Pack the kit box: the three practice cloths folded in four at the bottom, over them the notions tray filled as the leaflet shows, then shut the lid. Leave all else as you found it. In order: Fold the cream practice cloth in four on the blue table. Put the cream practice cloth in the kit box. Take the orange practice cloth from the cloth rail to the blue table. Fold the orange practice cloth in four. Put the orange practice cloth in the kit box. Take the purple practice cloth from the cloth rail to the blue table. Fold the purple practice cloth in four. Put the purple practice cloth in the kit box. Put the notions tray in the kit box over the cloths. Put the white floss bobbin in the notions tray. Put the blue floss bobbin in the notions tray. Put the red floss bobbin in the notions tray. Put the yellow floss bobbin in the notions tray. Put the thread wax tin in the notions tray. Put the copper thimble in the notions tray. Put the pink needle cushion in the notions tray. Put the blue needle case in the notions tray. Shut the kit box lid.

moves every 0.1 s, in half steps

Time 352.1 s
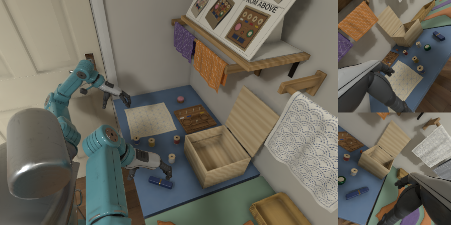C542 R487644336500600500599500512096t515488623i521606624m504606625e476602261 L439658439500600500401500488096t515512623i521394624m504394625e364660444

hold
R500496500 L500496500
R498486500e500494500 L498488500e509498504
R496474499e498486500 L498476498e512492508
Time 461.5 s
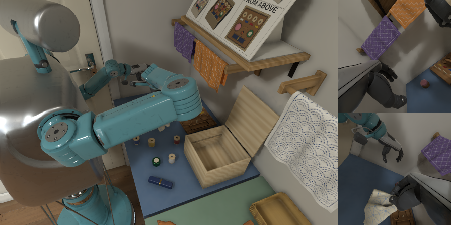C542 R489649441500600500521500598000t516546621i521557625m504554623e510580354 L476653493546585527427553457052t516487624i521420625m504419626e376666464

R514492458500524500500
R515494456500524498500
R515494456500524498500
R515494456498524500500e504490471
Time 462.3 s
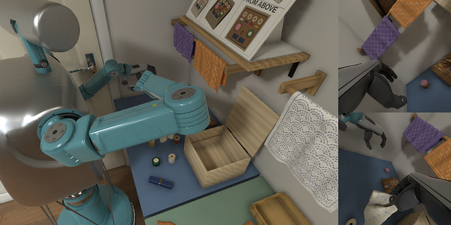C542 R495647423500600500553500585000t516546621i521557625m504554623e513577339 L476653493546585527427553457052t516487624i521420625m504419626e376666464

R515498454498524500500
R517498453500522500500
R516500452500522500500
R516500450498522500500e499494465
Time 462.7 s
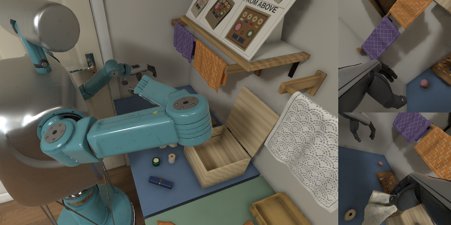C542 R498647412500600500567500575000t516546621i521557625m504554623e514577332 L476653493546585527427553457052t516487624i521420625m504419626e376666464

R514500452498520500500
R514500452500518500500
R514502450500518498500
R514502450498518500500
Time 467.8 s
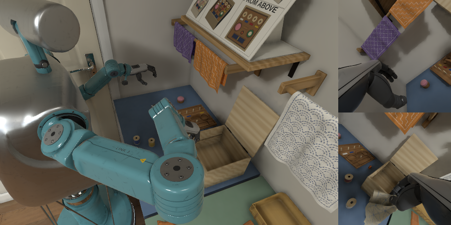C542 R519650374496600498594505535000t516546621i521557625m504554623e506584295 L476653493546585527427553457052t516487624i521420625m504419626e376666464

hold
hold
hold
hold
hold
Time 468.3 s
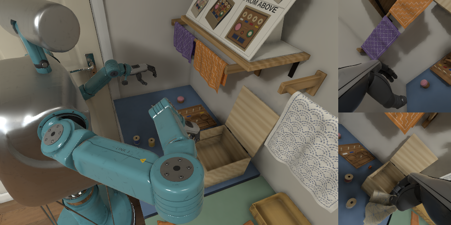C542 R519650374496600498594505535000t516546621i521557625m504554623e506584295 L476653493546585527427553457052t516487624i521420625m504419626e376666464

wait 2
R498490502502498500500 L500502500495500497500
R495480503502496498500 L500502498489500494500t499500500
R493468506501494496500 L499504496481502490500
R492462510501492496500 L499504496477502489500t500501500i500499500
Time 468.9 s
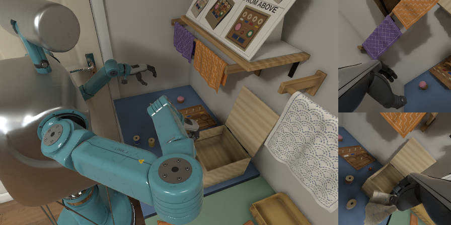C542 R519646375498600499593503537000t516546621i521557625m504554623e505583294 L476653492549585520429552453052t515487624i521420625m504419626e376667463

R490462512503492495500 L499506496475502487500
R489464515503492495500 L501506494475502487500m500499500
R487464515503492495500 L500506492475502487500
R487466517503490495500 L500506492475502487500
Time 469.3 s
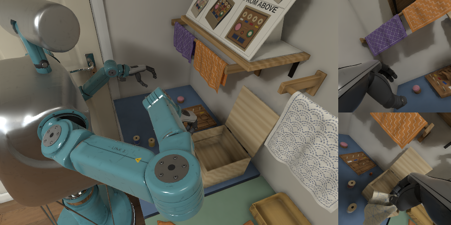C542 R516638378501600501591499542000t516546621i521557625m504554623e505580295 L477654490557582504433549445053t515487624i521419625m504419626e374667461

R485470517503490495500 L500508492475502487500
R486474519503490495500 L500508492475500487500t500501500i500499500m500499500
R484476522503484495500 L500508490477500487500
R483478524502476498500e497484505 L499508488479502488500t500501500i500499500
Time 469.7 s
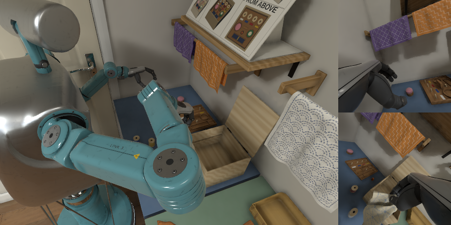C542 R514632382505600503586495550000t516546621i521557625m504554623e505578296 L477656488565576489437545437055t515488624i521418625m504418625e371669458

R482480528502472500500 L499510486479502490500
R480480531502472500500 L499510488477502489500t500501500i500499500m500499500
R477482536502472500500 L501512485477502489500
R475482538502472500500 L501512484479502488500t500501500
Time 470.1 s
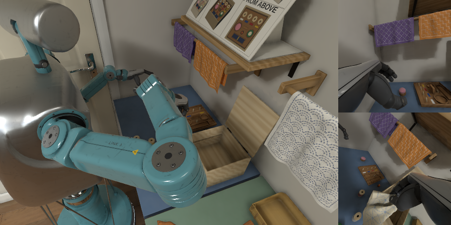C542 R509628389504600505574493567000t516546621i521557624m504554623e505575298 L477658484570567476439539431056t515489624i521417625m504417625e369669454

R474484540500472500500 L501512484479502490500
R474484540500472500500 L501510484479500488500t500501500i500499500m500499500
R474484542502472500500 L501512484477500489500
R474486542504472499500e504484528 L501512484478502490500t500501500
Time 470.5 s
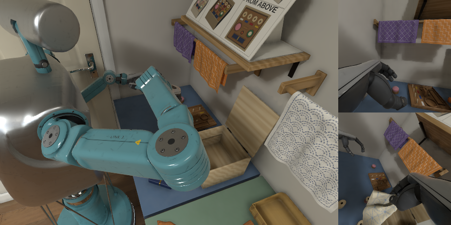C542 R504625397504600506559493580000t516546621i521557625m504554623e507572304 L477660480575557466442533426058t515489624i521417625m504417625e367670450

R474488542502472500500 L501512484479502490500
R476488542502472500500 L499512484479502488500t500501500i500499500m500499500
R478490540502472500500 L499512484479502488500
R480492539502470500500 L501510485479502488500
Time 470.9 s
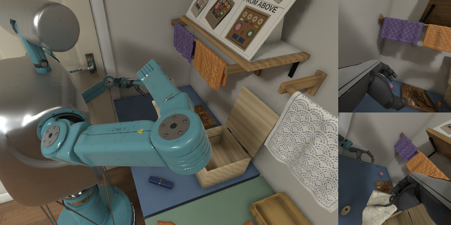C542 R499622406503600508541492591000t516546621i521557625m504554623e508570310 L477662476578545457443526422059t515490624i521416625m504416625e365670447

R480492539502470500500 L501510485479502490500
R481494537502472500500 L499510488479500490500
R483494534500472500500 L499508488482500492500
R485494534500472500500 L499508488484502491500
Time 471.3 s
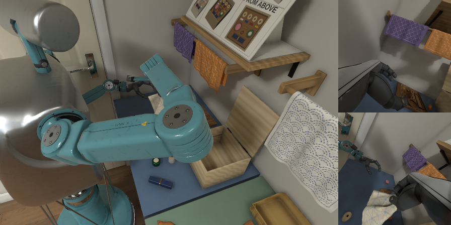C542 R495621414502600509521491597000t516546621i521557624m504554623e510570316 L477663473581533451444518419059t515490624i521416625m504416625e363671445

R485494534500472500500 L499508488483502489500
R485496534502472500500e503500534 L497510488481502490500
R485496534502472500500 L497510488482502492500
R485496534500472500500 L499508488482502492500
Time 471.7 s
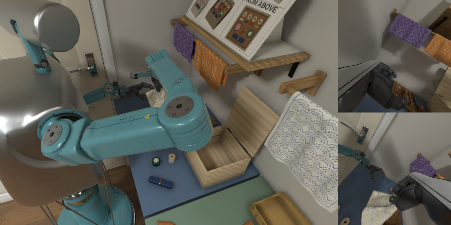C542 R491620421500600509501491600000t516546621i521557624m504554623e511570323 L477664471582520446444512418059t515490624i521416625m504416625e361670444

R487496534500472500500 L499508488482500492500
R487498534500472502500 L497508488482500492500
R487498534500472502500 L497508488481502490500
R488498531502472500500 L498508490484502491500
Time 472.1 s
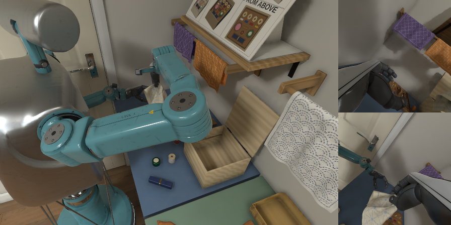C542 R488619429497600509481491598000t516546621i521557625m504554623e512573331 L477665468582507444444504418059t515490624i521416625m504416625e359670443

R491498524502478500500 L498506492486500493500
R493500516500484500500 L499504494491500494500
R498500509
hold
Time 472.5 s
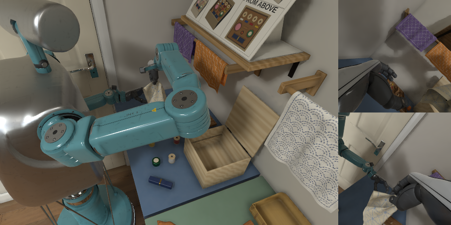C542 R487619432497600508469491595000t516546621i521557625m504554623e513576336 L477666467582500443443501418059t515490624i521416625m504416625e359671441

hold
hold
hold
hold
